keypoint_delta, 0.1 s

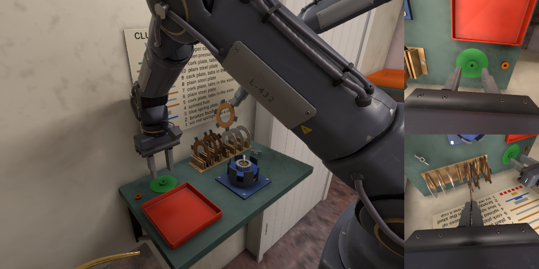R 94 203 645, -52 83 22, -75 -31 -58, 2. L -129 358 522, 0 100 0, -78 1 -62, 41. Base. Camera 408, -2 43 90, 100 4 0

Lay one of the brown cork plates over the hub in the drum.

R525482500470488476479486483 L500500500 B500500500
